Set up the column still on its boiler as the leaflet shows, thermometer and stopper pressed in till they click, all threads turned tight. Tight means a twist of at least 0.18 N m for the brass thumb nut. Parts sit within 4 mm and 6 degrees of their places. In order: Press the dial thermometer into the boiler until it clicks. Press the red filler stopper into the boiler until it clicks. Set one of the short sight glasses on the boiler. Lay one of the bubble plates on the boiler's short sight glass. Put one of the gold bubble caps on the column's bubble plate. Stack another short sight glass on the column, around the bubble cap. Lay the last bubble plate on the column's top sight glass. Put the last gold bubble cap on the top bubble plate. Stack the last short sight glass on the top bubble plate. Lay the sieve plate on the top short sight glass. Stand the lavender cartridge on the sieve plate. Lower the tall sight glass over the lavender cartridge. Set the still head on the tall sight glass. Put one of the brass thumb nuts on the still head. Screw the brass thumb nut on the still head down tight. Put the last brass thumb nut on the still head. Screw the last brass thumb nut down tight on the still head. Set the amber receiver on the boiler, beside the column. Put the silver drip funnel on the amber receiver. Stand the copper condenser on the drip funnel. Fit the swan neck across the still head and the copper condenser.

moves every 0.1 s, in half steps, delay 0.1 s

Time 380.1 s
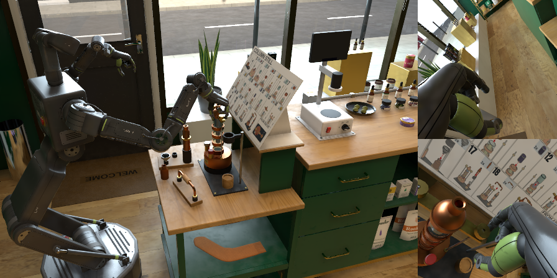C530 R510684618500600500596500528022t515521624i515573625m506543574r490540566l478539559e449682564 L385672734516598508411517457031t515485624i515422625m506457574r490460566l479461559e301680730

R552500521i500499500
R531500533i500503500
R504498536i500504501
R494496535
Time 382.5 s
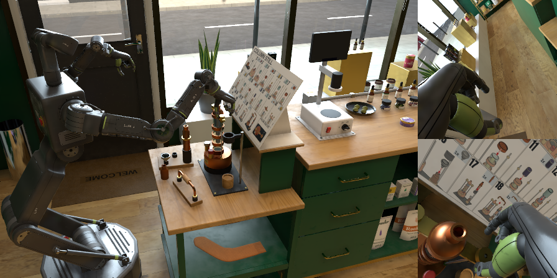C530 R516684629500600500596500528026t515517624i515572625m506543574r490540566l478539559e450677574 L385672734516598508411517457031t515485624i515422625m506457574r490460566l479461559e301680730

R446498476t500503500
R459498474t497499500
Rt497497500
R496498498t498498500
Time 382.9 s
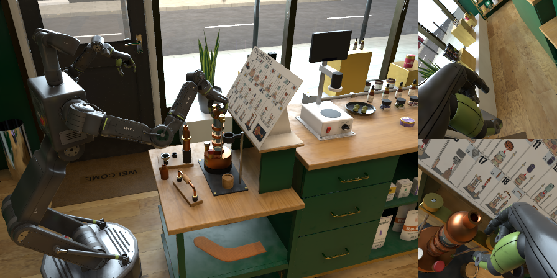C530 R508684626500600500596500528020t516523624i515573625m506543574r490540566l478539559e449682569 L385671734516598508411517457031t515485624i515422625m506457574r490460566l479461559e300680730

hold
R499498496i499498500
R502498482
R505498468
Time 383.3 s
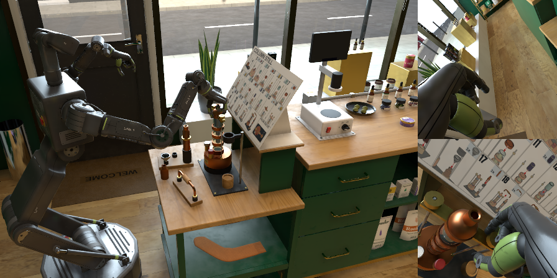C530 R508685626500600500596500528022t515522624i515573625m506543574r490540566l478539559e449682569 L385672735516599507411517457031t515485624i515422625m506457574r490460566l479461559e300680730

R504498459i499497500
R502500456
R507500462i500489499
R517498479i501487498
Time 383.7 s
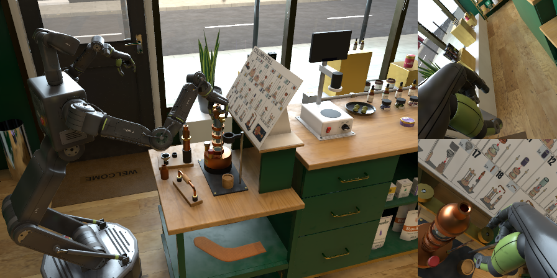C530 R509685619500600500596500528025t515522624i514579626m506543574r490540566l478539559e449682564 L385672735516599507411517457031t515485624i515422625m506457574r490460566l479461559e300680730

R538498504i501491499
R552498521i499500500
R531500533i500503500
R503498534i500504500
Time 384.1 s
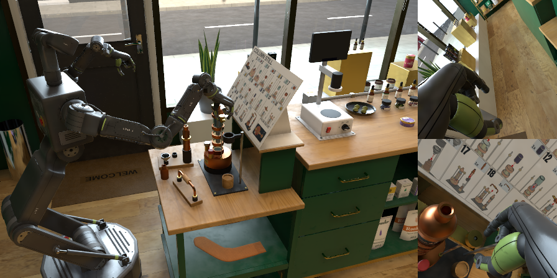C530 R517685621499600500596501528020t515521624i515569625m506543574r490540566l478539559e450678569 L385672735515599508411517457031t515485624i515422625m506457574r490460566l479461559e301680730

R494496535
R495498539t507504501
R490498535t510508500
R479498523t512513500
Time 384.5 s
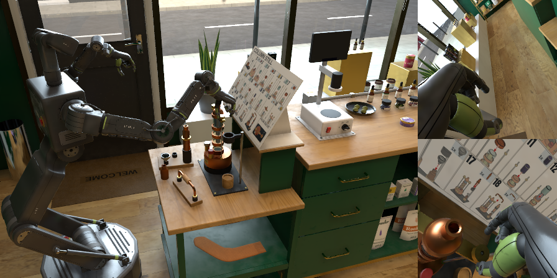C530 R516685627499600500596501528032t510511625i515572625m506543574r490540566l478539559e450677574 L385671734516598508411517457031t515485624i515422625m506457574r490460566l479461559e301680730

R462500496t507513499
R447498473t500503500
R464496459t497499500
R490496459t496497500
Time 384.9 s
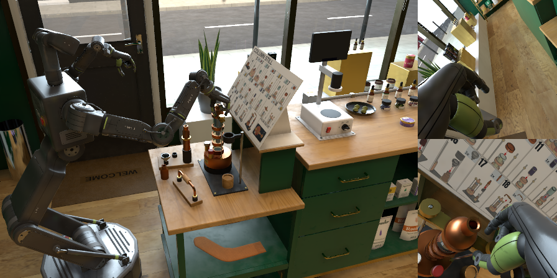C530 R510685628500600500596500528018t519525624i515572625m506543574r490540566l478539559e449681571 L385672735516599507411517457031t515485624i515422625m506457574r490460566l479461559e300680730

R503498460i499498500
R501500461i499493500
R506500465i499489499
R517498479i500487499
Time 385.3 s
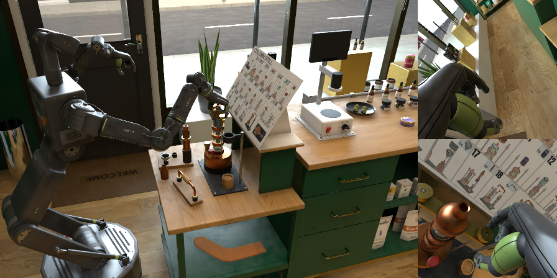C530 R509685620500600500596500528025t515522624i514580626m506543574r490540566l478539559e449683564 L385672735515599507411517457031t515485624i515422625m506457574r490460566l479461559e300680730

R539498501i501489499
R552498521i500499500
R532498531i500503500
R501498535
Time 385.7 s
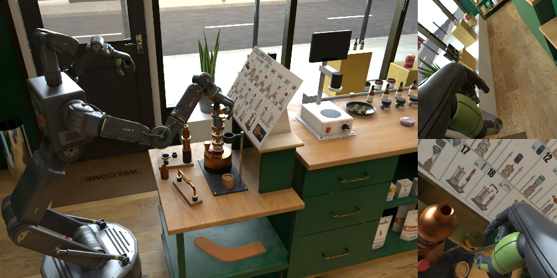C530 R517685621499600500596501528020t515521624i515569625m506543574r490540566l478539559e450678570 L385672734516599508411517457031t515485624i515422625m506457574r490460566l479461559e301680730

R492498536
R496498538t507504500
R491498534t510508500
R479498523t512513500
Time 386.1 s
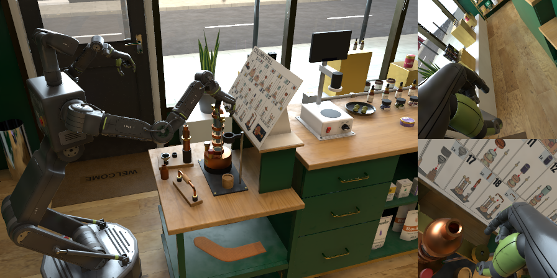C530 R516685627499600500596501528032t509511624i515572625m506543574r490540566l478539559e450677574 L385671734516598508411517457031t515485624i515422625m506457574r490460566l479461559e301680730

R460500497t508514499e497518478
R447498473t501504500
R464496459t497499500
R491496461t496497500
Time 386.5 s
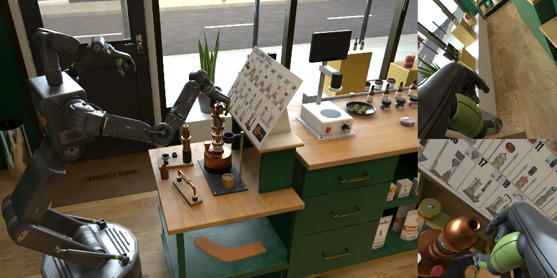C530 R509685626500600500596500528018t519524624i515572625m506543574r490540566l478539559e449682569 L385672735516599507411517457031t515485624i515422625m506457574r490460566l479461559e300680730

R501498461
R500500460i499494500
R506500465i499490499
R517498479i500487499
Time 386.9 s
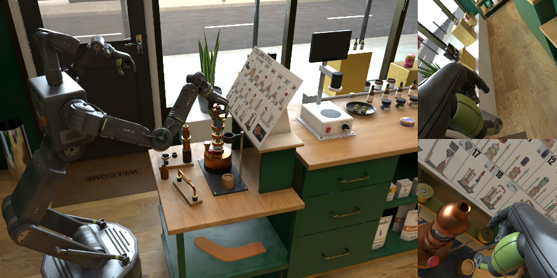C530 R509685620500600500596500528025t515522624i514580626m506543574r490540566l478539559e449682564 L385672735515599507411517457031t515485624i515422625m506457574r490460566l479461559e300680730

R537498502i501490499
R551500519i501499500
R532500531i500502500
R505498533
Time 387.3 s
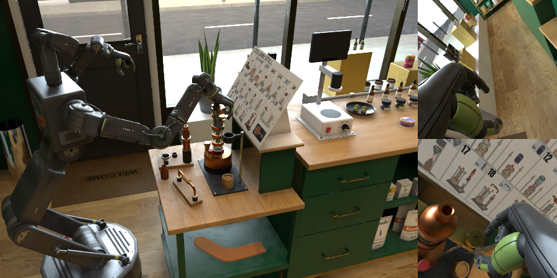C530 R517685621499600500596501528020t515522624i515570625m506543574r490540566l478539559e450678569 L385672734515599508411517457031t515485624i515422625m506457574r490460566l479461559e301680730

R491496523i499502500
Rt507504501
Rt509506501
Rt509507500
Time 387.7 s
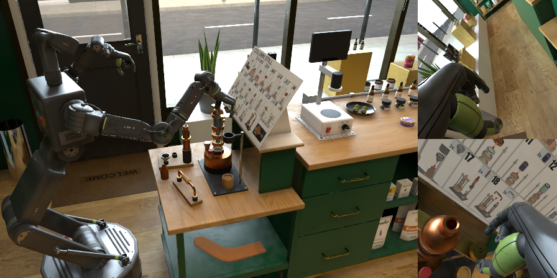C530 R517685624499600500596501528027t509516624i515572625m506543574r490540566l478539559e450678571 L385671734516598508411517457031t515485624i515422625m506457574r490460566l479461559e301680730

R499498506t510509500
R501498516t510511499
R502498529t509513499
R496498531t509516498
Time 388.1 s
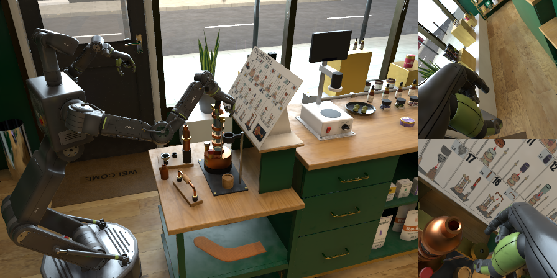C530 R516685626499600500596501528030t515513625i515572625m506543574r490540566l478539559e450677573 L385671734516598508411517457031t515485624i515422625m506457574r490460566l479461559e301680730

R483498518t504517498
R460498493t498504499
R444498472t495495501
R461498461t494493501
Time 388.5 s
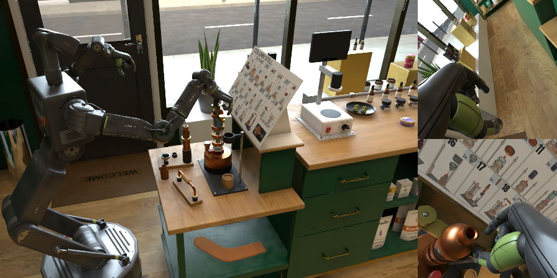C530 R513685629500600500596500528014t521529623i515572625m506543574r490540566l478539559e450679573 L385672735515599507411517457031t515485624i515422625m506457574r490460566l479461559e301680730

R489498462
R504500462t498497500i500499500
R503500457i499495500
R507498462i499490500
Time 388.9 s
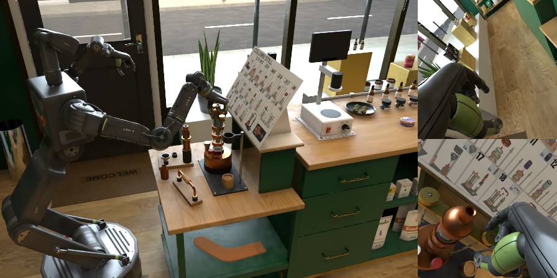C530 R509685622500600500596500528025t515522624i515581626m506543574r490540566l478539559e449683565 L385672735516599507411517457031t515485624i515422625m506457574r490460566l479461559e300680730

R515498476i500487499
R535498499i501489499
R552498518i500498499
R535498532i500502500
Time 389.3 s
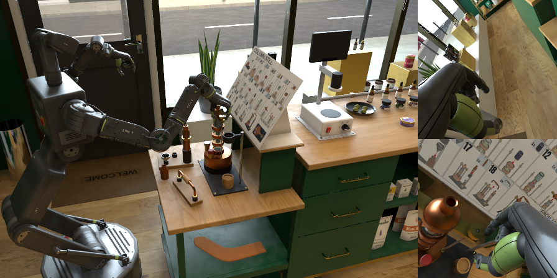C530 R514685619500600500596500528020t515521624i515569625m506543574r490540566l478539559e450679568 L385671734516598508411517457031t515485624i515422625m506457574r490460566l479461559e301680730

R504500536i500503500
R495498537
R496498538t507504500
R491498534t510509500i500501500
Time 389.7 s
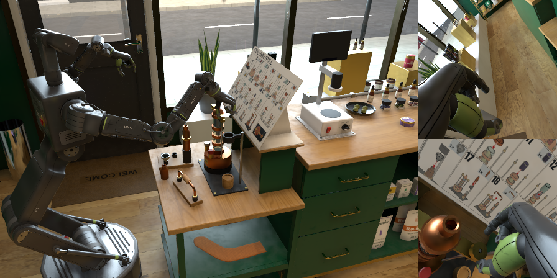C530 R517685624499600499596501528028t508514624i515571625m506543574r490540566l478539559e450678572 L385672734516598508411517457031t515485624i515422625m506457574r490460566l479461559e301680730

R481498522t511514500
R463498498t506514499
R446498476t500503500
R461498461t497498500
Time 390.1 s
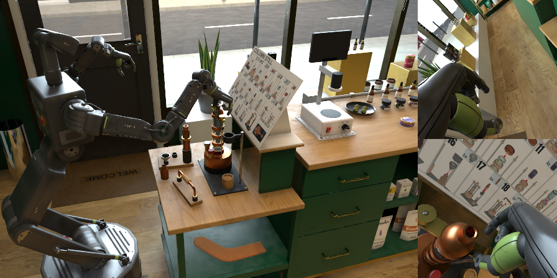C530 R511685629500600500596500528018t519525624i515572625m506543574r490540566l478539559e449681571 L385672735515599507411517457031t515485624i515422625m506457574r490460566l479461559e300680730

R488498460
R503498460t498497500
R503500457i498494500e502498470
R506500465i498490499
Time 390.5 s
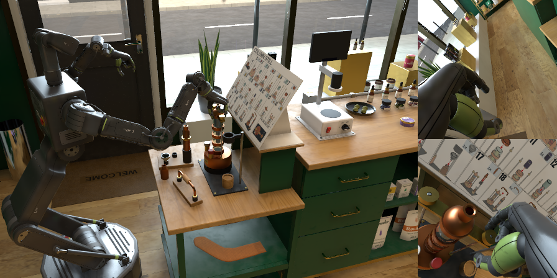C530 R509685622500600500596500528026t516522624i516581626m506543574r490540566l478539559e449683565 L385672735516599507411517457031t515485624i515422625m506457574r490460566l479461559e300680730

R515498476i499487499
R535496499i501489499
R552498518i501498500
R536500534i500502500
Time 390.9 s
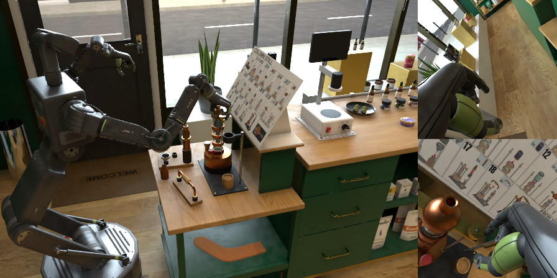C530 R514685619500600500596500528020t515521624i515569625m506543574r490540566l478539559e450679567 L385671734516598508411517457031t515485624i515422625m506457574r490460566l479461559e301680730

R507500536
R493498538
R495498539t506505500
R491498534t509509500
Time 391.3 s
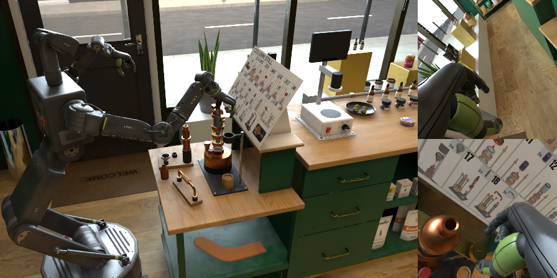C530 R517685625499600499596501528030t508513624i515572625m506543574r490540566l478539559e450677573 L385671734516598508411517457031t515485624i515422625m506457574r490460566l479461559e301680730

R482498524t511514500
R462498501t509515499
R446498476t502505499
R462496460t498498500
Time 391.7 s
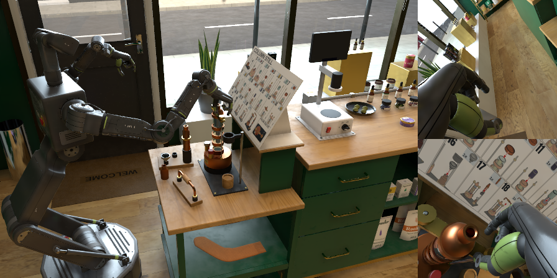C530 R511685629500600499596500528018t519525624i515572625m506543574r490540566l478539559e449681571 L385672735515599507411517457031t515485624i515422625m506457574r490460566l479461559e301680730

R490496459
R501500461t497497500
R502500456t498498500
R502500458
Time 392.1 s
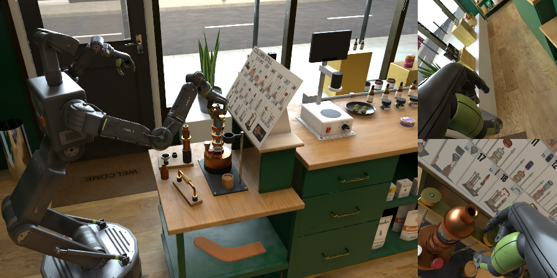C530 R508685624500600501596499530024t516522624i517579626m506543574r490540566l478539559e449683566 L385672736516599507411517457031t515485624i515422625m506457574r490460566l479461559e300680730

Ri497488499
Ri499484499
Ri501487499
hold
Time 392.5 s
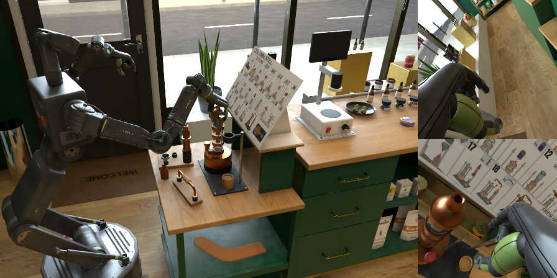C530 R509685618500600500596500527022t515521624i514574625m506543574r490540566l478539559e449683563 L385671734516598508411517457031t515485624i515422625m506457574r490460566l479461559e301680730

R507498503
R519498500
R538498507
R552498518i500501500
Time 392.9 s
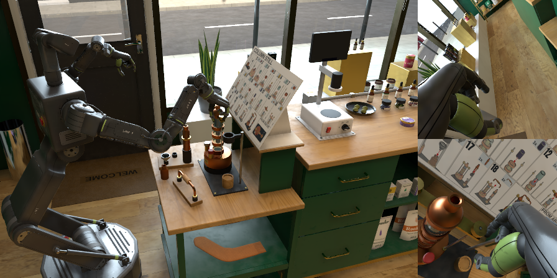C530 R511685618500600500596500527019t515521624i515566625m506543574r490540566l478539559e449681566 L385672734515599508411517457031t515485624i515422625m506457574r490460566l479461559e301680730

R535498528i500504500
R505498533i500505500
R494496535t503503500i500505500
R496496538i500503501
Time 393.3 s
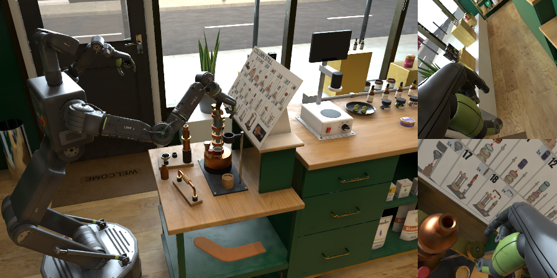C530 R517685623499600499596501528025t510517624i515569625m506543574r490540566l478539559e450678571 L385672734516598508411517457031t515485624i515422625m506457574r490460566l479461559e301680730

R491498534t510509501
R478498529t515512501
R458496508t518516500
R446498480t506509499
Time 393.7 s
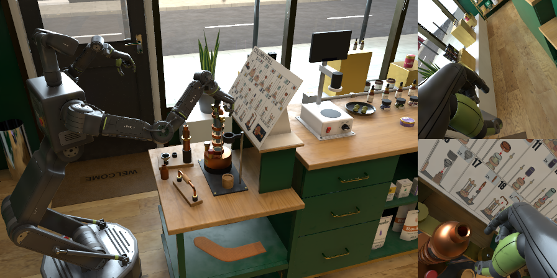C530 R514685629500600500596500528022t516521625i515573626m506543574r490540566l478539559e449680574 L385672735515599508411517457031t515485624i515422625m506457574r490460566l479461559e301680730

R463498462t498500500
R490498459t496496500
R502498458t496496500
R500498460i499495499
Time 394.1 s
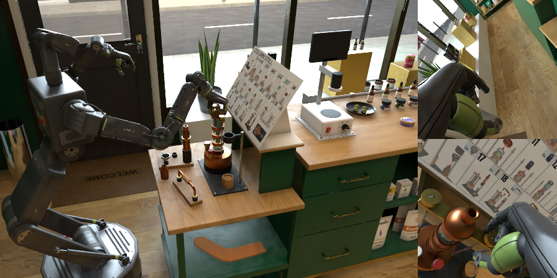C530 R508685624500600500596499529023t517523624i516578626m506543574r490540566l478539559e449683567 L385672735516598508411517457031t515485624i515422625m506457574r490460566l479461559e300680730

R507500462i499491499
R518500472i498486498
R536498493i500487498
R553498516i500496499
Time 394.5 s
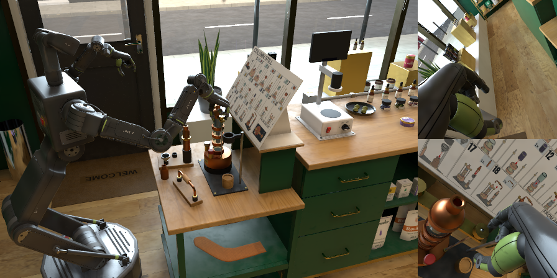C530 R512685618500600500596500528021t516521624i515571625m506543574r490540566l478539559e449682566 L385671734516598508411517457031t515485624i515422625m506457574r490460566l479461559e301680730

R533498533i500502500
R505498537i500503501
R495496537i500503501
R496496538t505505500
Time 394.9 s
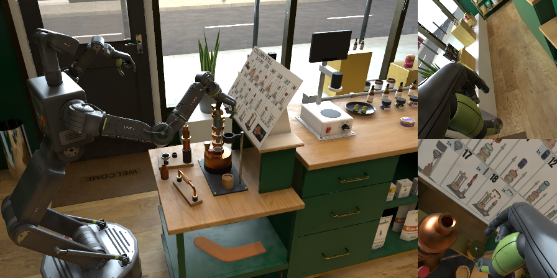C530 R517685623499600499596501527026t509516624i515571625m506543574r490540566l478539559e450678572 L385672734515599507411517457031t515485624i515422625m506457574r490460566l479461559e301680730

R490498535t509508500
R481498526t514512500e499500506
R477498501t517516500
R480498465t505506500i500499500
